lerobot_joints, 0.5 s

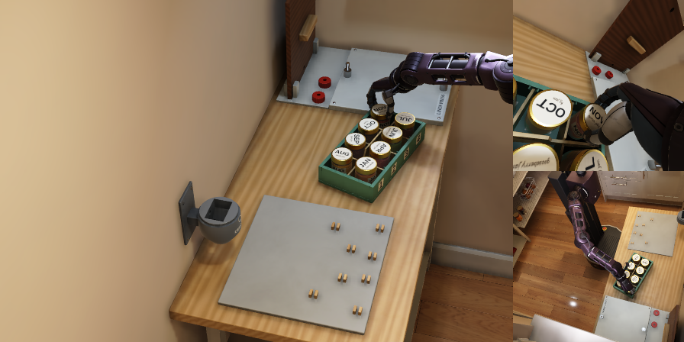R joints 90 58 -115 53 84 -37 34, 588 -515 82, 0 0 -100, 87 -50 0, 46, tips 13 12 105, 20 70 105, 5 70 105, -8 35 47, -18 34 43. Torso joints 691. Base. Camera 37 1151 1417, 37 -66 -66, -89 -45 -4
{"j1.pos": 90.1, "j2.pos": 58.5, "j3.pos": -114.6, "j4.pos": 52.7, "j5.pos": 84.4, "j6.pos": -37.4, "j7.pos": 34.4, "grip.pos": 57, "thumb_x.pos": 12.6, "thumb_y.pos": 11.7, "thumb_z.pos": 104.6, "index_x.pos": 19.9, "index_y.pos": 69.9, "index_z.pos": 105.2, "middle_x.pos": 5.4, "middle_y.pos": 69.9, "middle_z.pos": 105.0, "ring_x.pos": -8.1, "ring_y.pos": 34.8, "ring_z.pos": 47.5, "little_x.pos": -18.2, "little_y.pos": 34.2, "little_z.pos": 43.1, "t1.pos": 690.8, "forward.pos": 0.0, "left.pos": 0.0, "turn_left.pos": 0.0}

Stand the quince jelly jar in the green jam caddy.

{"j1.pos": 90.1, "j2.pos": 58.5, "j3.pos": -114.6, "j4.pos": 52.7, "j5.pos": 84.4, "j6.pos": -37.5, "j7.pos": 34.3, "grip.pos": 75, "thumb_x.pos": 12.5, "thumb_y.pos": 3.2, "thumb_z.pos": 104.7, "index_x.pos": 20.1, "index_y.pos": 76.3, "index_z.pos": 105.3, "middle_x.pos": 5.4, "middle_y.pos": 76.3, "middle_z.pos": 105.2, "ring_x.pos": -8.1, "ring_y.pos": 34.3, "ring_z.pos": 50.6, "little_x.pos": -17.4, "little_y.pos": 32.7, "little_z.pos": 46.2, "t1.pos": 690.8, "forward.pos": -0.1, "left.pos": -0.2, "turn_left.pos": 0.0}
